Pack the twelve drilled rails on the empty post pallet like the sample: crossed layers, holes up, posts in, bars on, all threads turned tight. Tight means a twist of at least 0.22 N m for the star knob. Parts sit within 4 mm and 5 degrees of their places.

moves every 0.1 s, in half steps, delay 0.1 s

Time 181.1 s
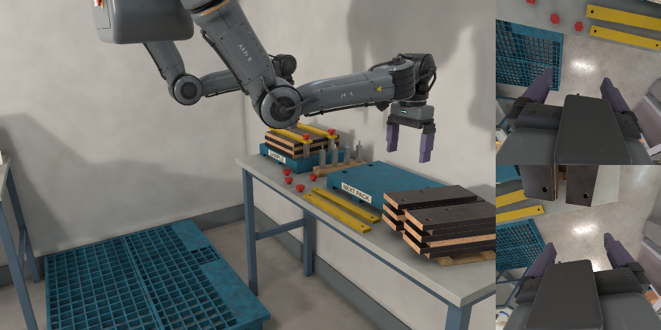C519 R596584488500600500545500411094e512541463 L529590604500600500545500411094e446546569

hold
B500501505
B500503518
B500506535
B500509549
B501511559
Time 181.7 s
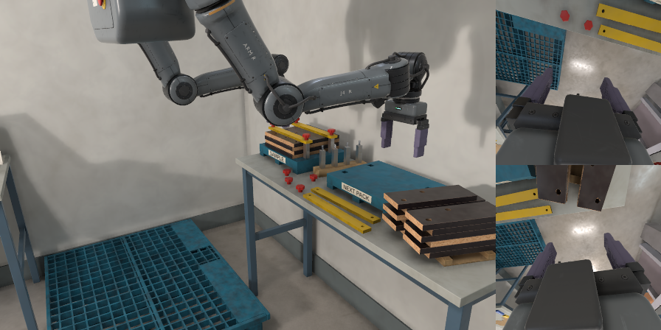C519 R595584506500600500554500416094e514541473 L517590614500600500554500416094e437546572

B501512564
B501511564
B501510557
B501508546
B501506532
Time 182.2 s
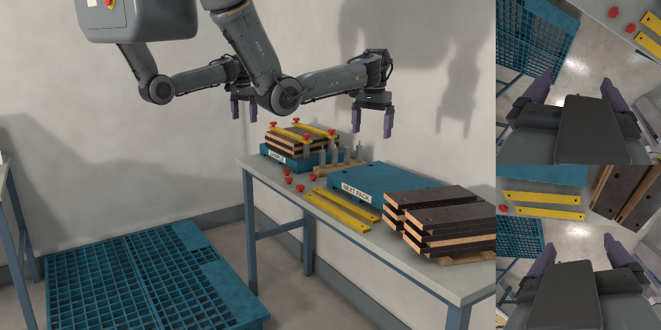C519 R587584547500600500571500430094e515541496 L486590635500600500571500430094e418546575

B500503515
B500501510
B502503520
B504506537
B504509552
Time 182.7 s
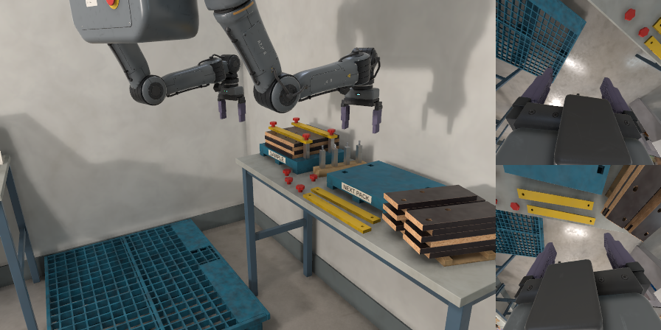C519 R582584562500600500577500436094e514541505 L474590641500600500577500436094e411546576

B505510562
B505510566
B505510563
B504509556
B503507544
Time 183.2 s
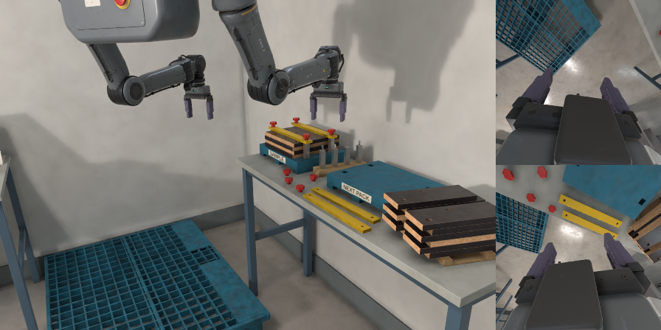C519 R561584601500600500590500456094e509541530 L438590653500600500590500456094e393546575

B502505529
B501502513
B502501510
B503502522
B505505540
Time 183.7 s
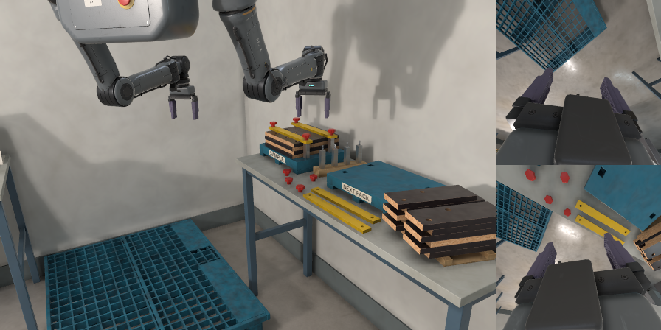C519 R553584613500600500593500463094e506541539 L426590654500600500593500464094e386546574

B507507555
B508508563
B508508565
B508508562
B507507554
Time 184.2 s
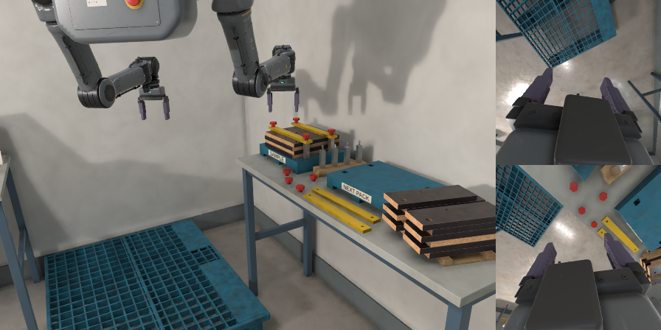C519 R523584645500600500599500486094e496541562 L390590656500600500599500486094e371546568

B506505542
B504503527
hold
hold
hold
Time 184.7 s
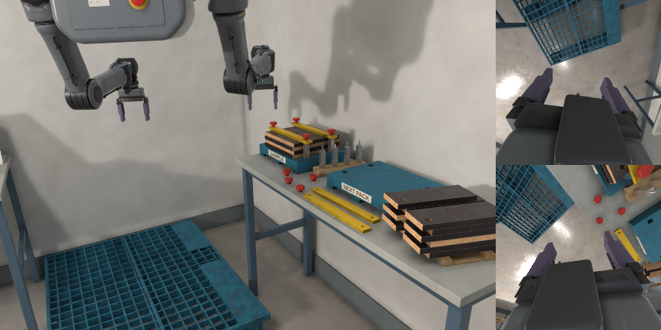C519 R511584655500600500600500494094e490541570 L377590654500600500600500495094e365546565

hold
hold
hold
hold
R500508500e500508500 L500508500e500508500
R500518500e500518500 L500518500e500518500
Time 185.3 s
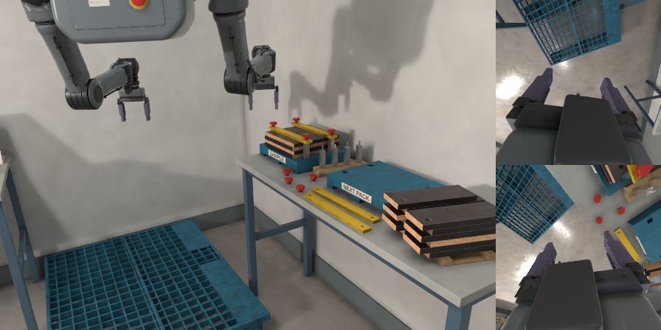C519 R511585655500600500600500494094e490541569 L377590654500600500600500494094e365547565

R501530498e500530500 L501530498e500530500
R500540500e500538500 L500540500e500538500
R500550500e503542499 L500550500e500542500
R500550500e503542499 L500550500e501542498
R500544500e501542498 L500544500e500540500
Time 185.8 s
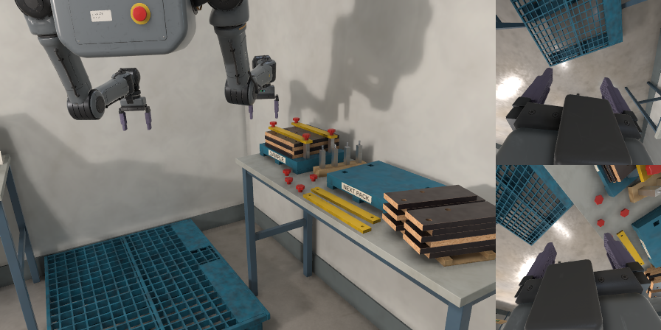C519 R511597655500600500600500494094e491551569 L377602654500600500600500494094e365557565

R500540500e500540500 L500540500e500540500
R500540500e500540500 L500538500e500540500
R500540500e500540500 L500540500e500540500
R500538500e500540500 L500538500e500540500
R500538500e500540500 L500538500e500540500
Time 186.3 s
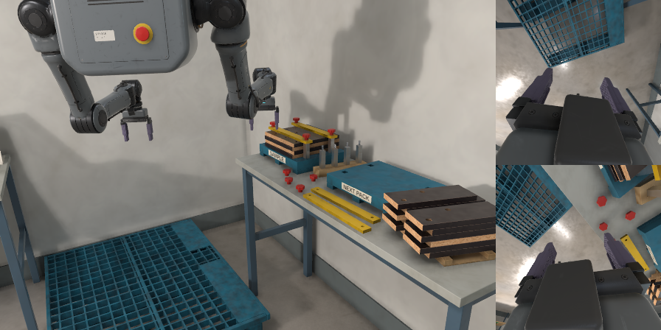C519 R511608655500600500600500494094e491563569 L377613654500600500600500494094e365568565

R500538500e500540500 L500538500e500540500
R500540500e500540500 L500540500e500540500
R500540500e500540500 L500540500e500540500
R500540500e500540500 L500540500e500540500
R500538500e500540500 L500538500e500540500
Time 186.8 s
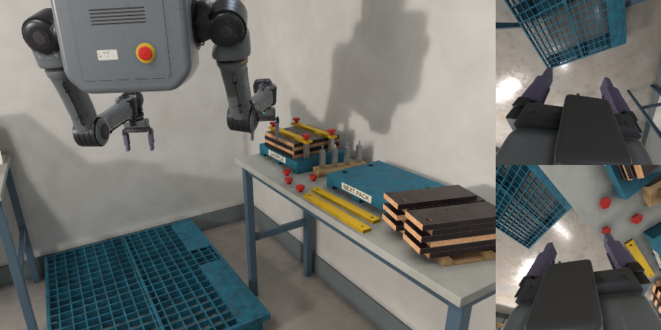C519 R511619655500600500600500494094e491574569 L377624654500600500600500494094e365579565

R500538500e500540500 L500538500e500540500
R500536500e499540502 L500536500e500540500
R500530500e497540503 L500530500e499540502
R499518502e497528503 L500520500e499530502
R499508502
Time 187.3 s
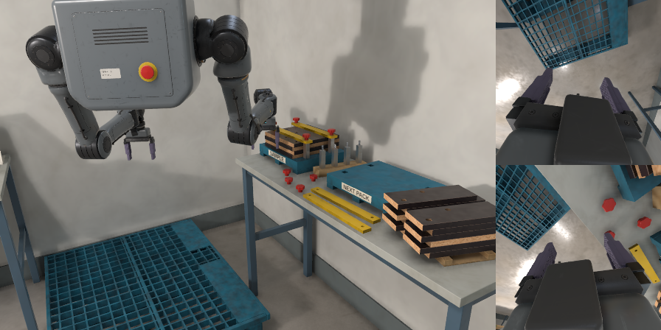C519 R511627655500600500600500494094e490584569 L377633654500600500600500494094e365590565

hold
hold
R501502498 L500502500
hold
R503500499
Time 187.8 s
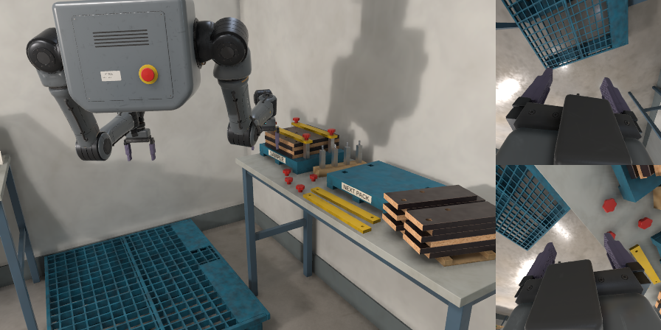C519 R511628655500600500600500494094e490584569 L377633654500600500600500494094e365590565

R507500492503502499500
R517502480505506497500
R534506463508514496500
R549506447511518493500
R562506434513522492500
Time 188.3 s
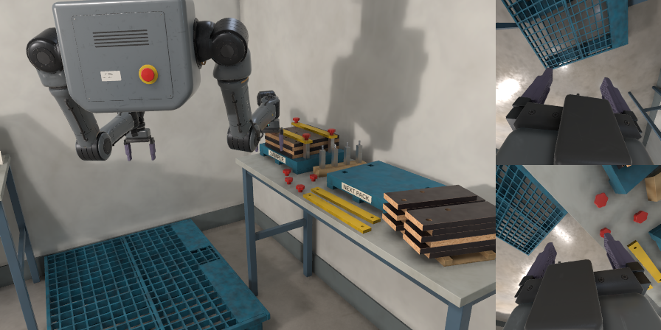C519 R518628647504600506599497485094e491589560 L377633654500600500600500494094e365590565

R569506426515526492500
R570506424517526493500
R570506422515526494500
R570506422515526494500
R570504422515526494500
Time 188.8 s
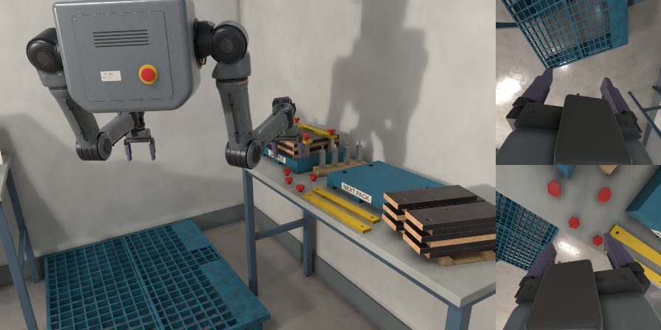C519 R538630627513597519592496461094e490595539 L377633654500600500600500494094e365590565

R569502420512526496500
R569500420512524496500
R569500420512524496500
R569500420511526498500
R570498418509526497500
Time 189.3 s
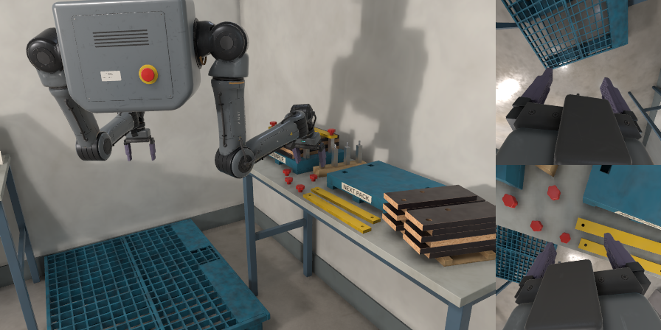C519 R557630604521594526580499439094e482596530 L377633654500600500600500494094e365590565

R570496418507526498500
R570494416507524498500
R569494415507524498500
R567494415504526499500
R569492414502526501500
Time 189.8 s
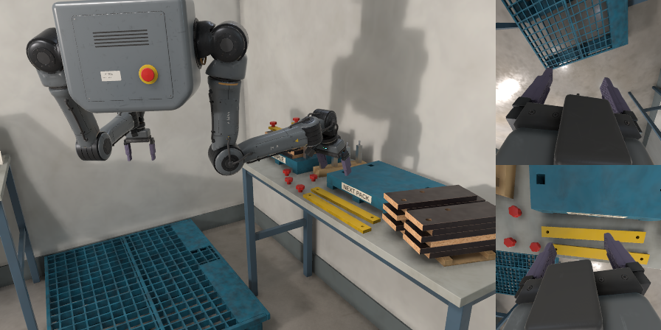C519 R576628581528592527563503422094e477595539 L377633654500600500600500494094e365590565

R569490414500526500500
R567488413500524500500
R566488410500524500500
R567488413499524502500
R568488411497524501500
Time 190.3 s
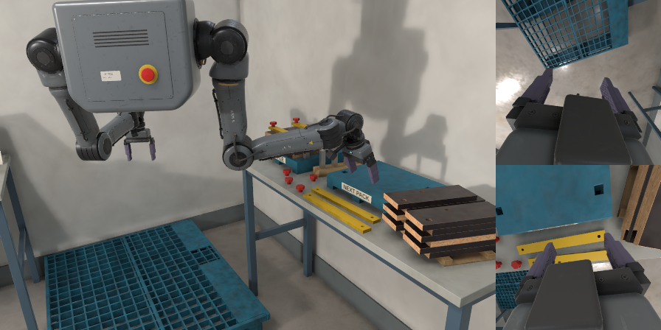C519 R595626557533592520543505410094e490594545 L377633654500600500600500494094e365590565

R566486410496526501500
R564486410496526501500
R564486412496522499500
R557486420496520499500
R548488432496518499500
